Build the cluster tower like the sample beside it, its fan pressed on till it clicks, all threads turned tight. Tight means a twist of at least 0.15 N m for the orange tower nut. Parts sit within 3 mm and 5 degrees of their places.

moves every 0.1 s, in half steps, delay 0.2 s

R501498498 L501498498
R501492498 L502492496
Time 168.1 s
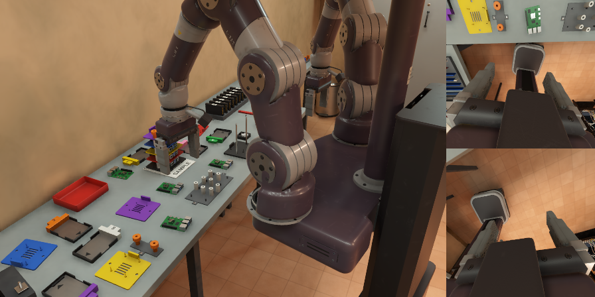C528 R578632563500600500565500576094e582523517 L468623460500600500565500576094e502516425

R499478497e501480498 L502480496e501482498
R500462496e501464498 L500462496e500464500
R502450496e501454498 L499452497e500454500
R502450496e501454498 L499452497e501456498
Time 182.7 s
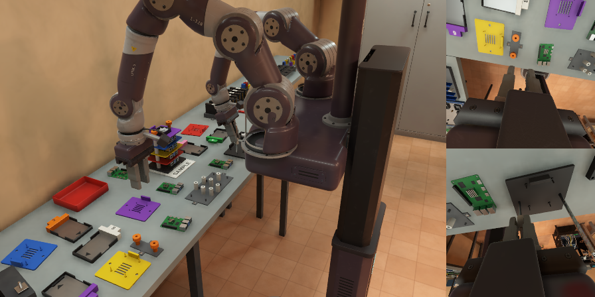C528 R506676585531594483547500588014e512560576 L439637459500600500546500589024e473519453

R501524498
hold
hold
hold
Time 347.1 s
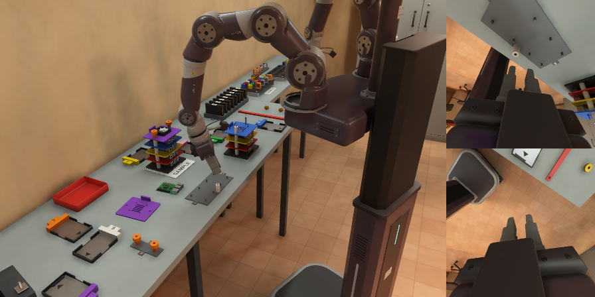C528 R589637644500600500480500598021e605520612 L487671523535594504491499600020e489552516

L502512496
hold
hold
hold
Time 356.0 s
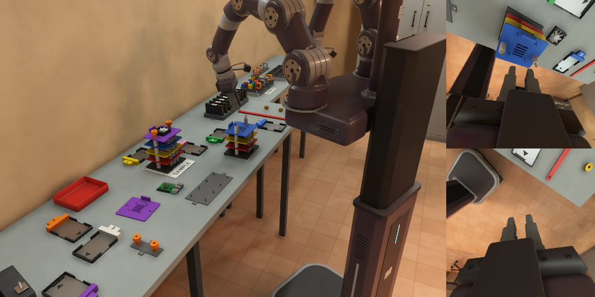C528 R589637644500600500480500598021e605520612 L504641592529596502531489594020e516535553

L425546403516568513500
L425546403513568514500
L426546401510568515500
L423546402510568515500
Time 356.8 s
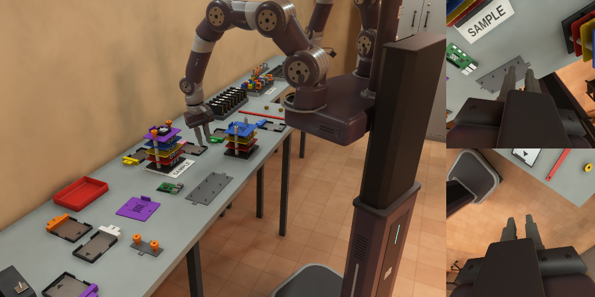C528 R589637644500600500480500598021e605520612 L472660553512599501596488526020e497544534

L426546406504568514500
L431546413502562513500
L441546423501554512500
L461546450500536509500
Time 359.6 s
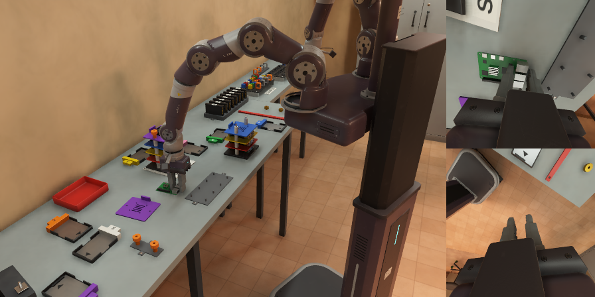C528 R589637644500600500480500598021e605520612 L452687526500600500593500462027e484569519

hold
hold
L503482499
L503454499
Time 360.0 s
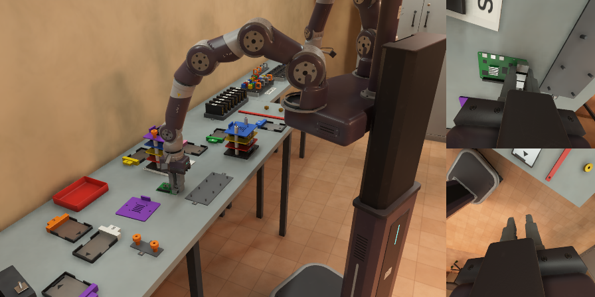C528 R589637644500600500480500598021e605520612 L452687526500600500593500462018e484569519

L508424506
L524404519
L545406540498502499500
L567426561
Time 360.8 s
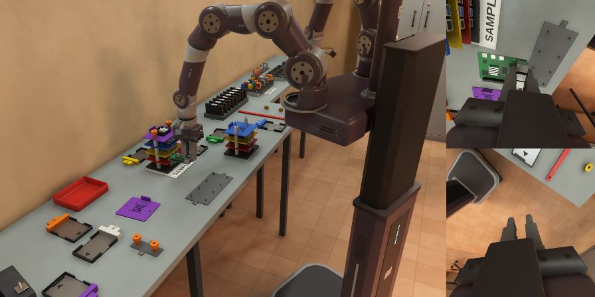C528 R589637644500600500480500598021e605520612 L468661543499600499592500460018e498542529

L587456578501504498500
L587456578
L587456578501504498500
L585454579
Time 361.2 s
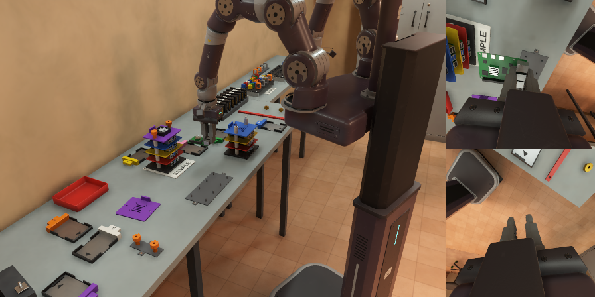C528 R589637644500600500480500598021e605520612 L485653559499600499591501459018e511533539

L585454579501504498500
L585456579
L585458579501504498500
L586460580
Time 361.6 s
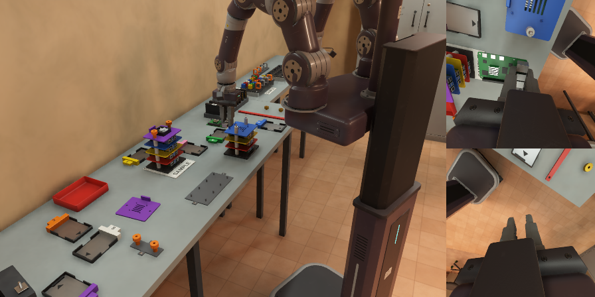C528 R589637644500600500480500598021e605520612 L502643576499600499590501457018e524527546

L579482574
L563520556501502498500
L539546537
L518554517
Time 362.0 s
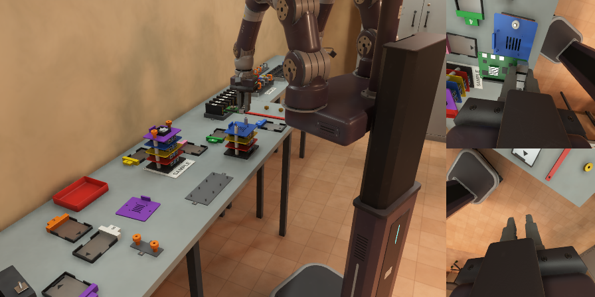C528 R589637644500600500480500598021e605520612 L518641591499600499589500455018e534527553

L505540503
L502520496
hold
hold
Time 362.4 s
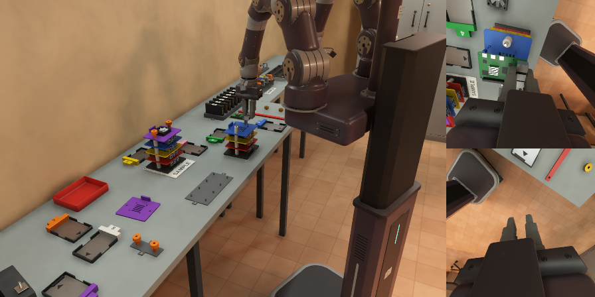C528 R589638644500600500480500598021e605520612 L520649594500600499589500455018e534533558

hold
hold
hold
L497498496
L497498496
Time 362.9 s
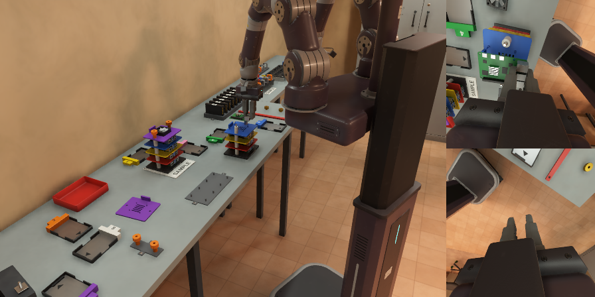C528 R589637644500600500480500598021e605520612 L520649593500600499589500455018e534533558

hold
hold
L499528497
L500552496499500502500
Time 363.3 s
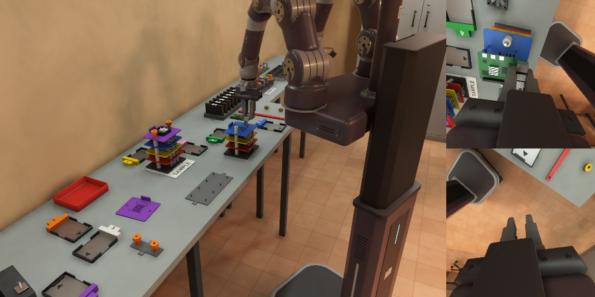C528 R589637644500600500480500598021e605520612 L520649593500600499589500455018e533533558

L500542496
hold
hold
hold
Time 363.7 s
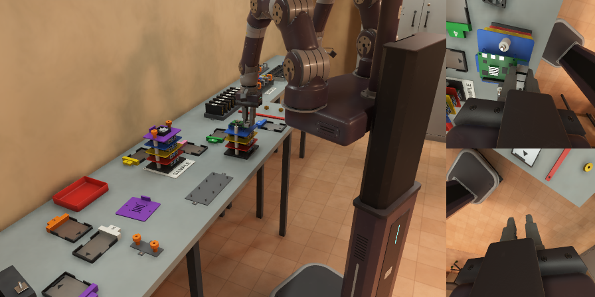C528 R589638645500600500480500598021e605520612 L519657593499600499589500455018e533539561

hold
hold
L499500497503500499500
L499502497
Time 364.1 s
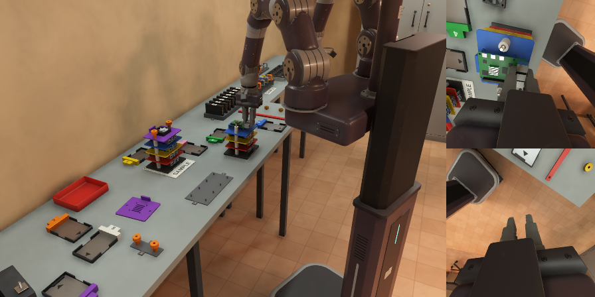C528 R589637644500600500480500598021e605520612 L520656593499600499589500455018e533539561

L501504498503500499500
L501508498
L501510498
L499510497
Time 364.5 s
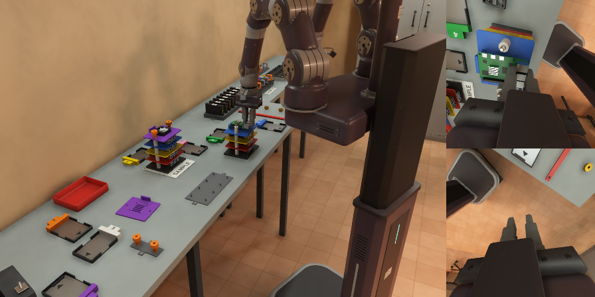C528 R589637644500600500480500598021e605520612 L520657593500600500589501455018e532540561

L500510496
L500510496
hold
L500498496
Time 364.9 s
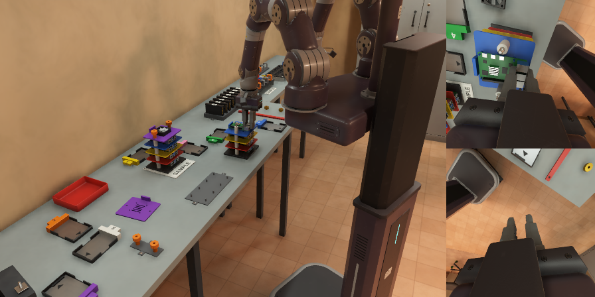C528 R589637644500600500480500598021e605520612 L520660593500600500589500455018e532541562

hold
hold
L501498498
L501498498
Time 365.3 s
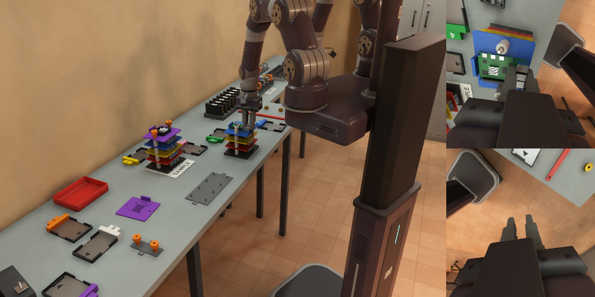C528 R589637644500600500480500598021e605520612 L520660593500600501589501455018e532541562

hold
L501498498500500500510
L501498498500500500508
hold
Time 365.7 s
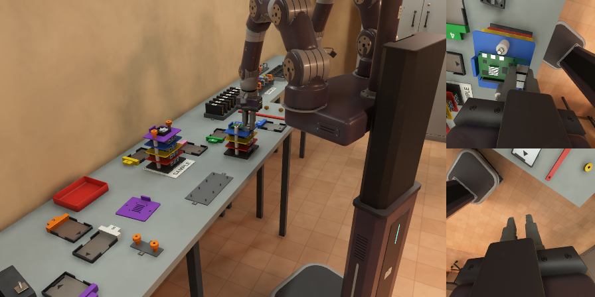C528 R589637644500600500480500598021e605520612 L520660593500600500589501455028e532541562

hold
L499496497
L499470497
L497438496
L485416485500492500500
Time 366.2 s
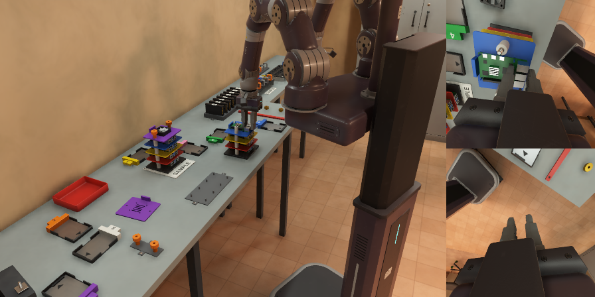C528 R589637644500600500480500598021e605520612 L520659593500600500589500455026e532540561

L467412469500484500500
L441448446500470500500
L418498424500458500500
L407530416498452499500
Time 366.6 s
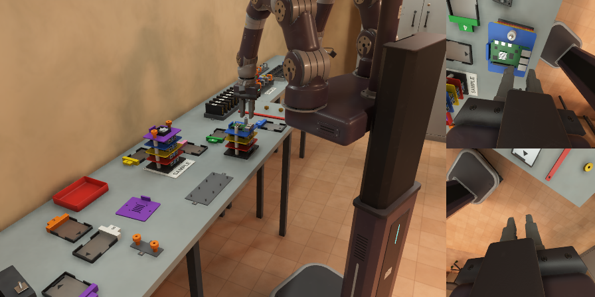C528 R589637644500600500480500598021e605520612 L515643589499600501592501462026e530528552

L401534413498450499500
L401534413500450500500
L406534413499450502500
L407534412499450502500
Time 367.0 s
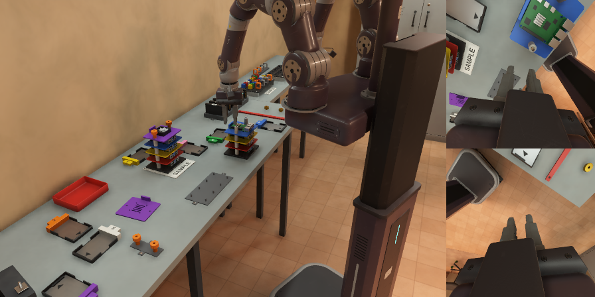C528 R589637644500600500480500598021e605520612 L496648572500600501600500494026e516531544

L404532412499450502500
L403534414499450502500
L403534414497450501500
L403534414497450501500
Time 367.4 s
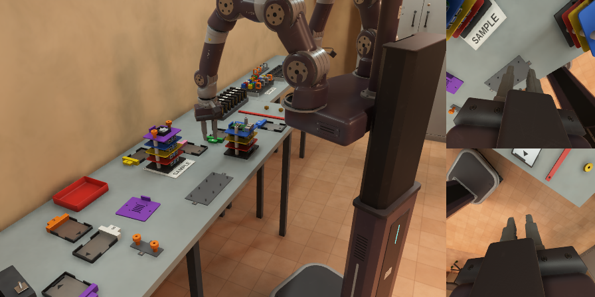C528 R589637644500600500480500598021e605520612 L476655555500600501596499529026e502538534

L403534414499450502500
L403534414499450502500
L403534414499450502500
L403534414499450502500
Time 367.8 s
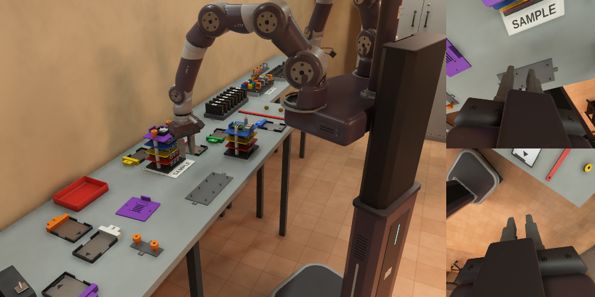C528 R589637644500600500480500598021e605520612 L456662537501600501580499560026e490548523

L405536415499450502500
L413536422496454503500
L423536432496460503500
L448538452499472502500
